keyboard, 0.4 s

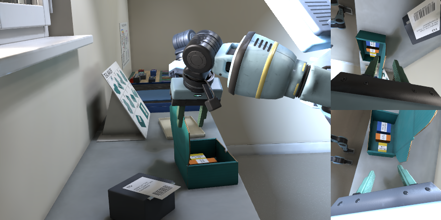R 61 272 1303, -3 89 -46, -88 -24 -41, 64. L 50 253 931, -12 86 50, -99 -6 -13, 40. Base. Camera 1282, -1 23 97, 100 4 0

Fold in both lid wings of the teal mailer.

R> a47 r15 s25 k2 e11 l10 L> a1
